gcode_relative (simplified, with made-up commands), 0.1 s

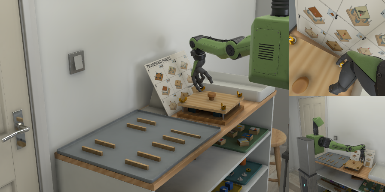R 607 -341 116, -63 -13 -76, 77 -1 -64, 45, tips 15 8 124, 21 95 126, 6 40 64, -13 92 121. Base. Camera -665 1392 766, 67 -67 -31, -72 -70 -2

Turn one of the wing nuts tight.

G91 G1 X3.2 Y5.7 Z-0.6 A-0.4 B-1.0 C-9.2 S45.0
M100 (index) 0.1 1.6 -0.3
